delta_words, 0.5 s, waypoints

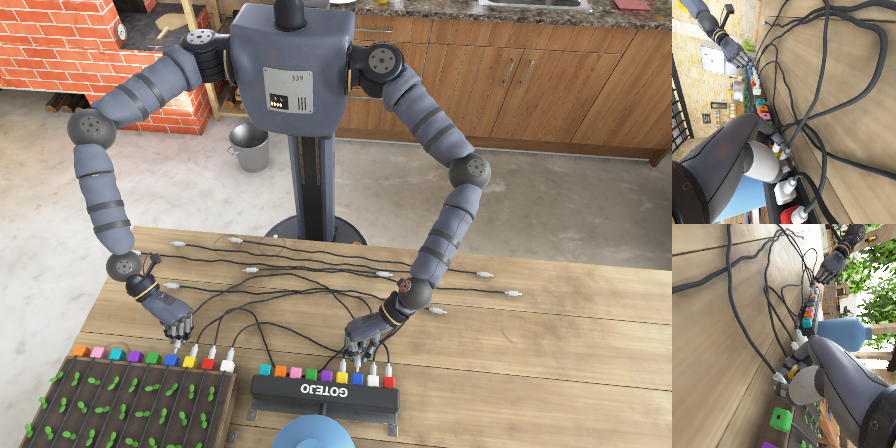R -381 943 370, -6 84 -54, 99 0 -10, 2, tips 15 35 124, 16 59 125, 6 44 68, -10 41 60, -21 40 55. L 59 948 326, -10 80 -59, 99 0 -15, 2, tips 16 -35 124, 16 -60 124, 7 -45 63, -10 -43 56, -22 -41 51. Base. Camera 990, 0 79 61, 100 -1 0

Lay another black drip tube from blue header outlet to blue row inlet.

R near 4 tipaway 1 close 1t500505499i501495498m500500500r500500500l501500500 L right 2 down 1 near 3 tipaway 0 close 2t501494498i501505499m500500500r500500500l501500500 B500500500
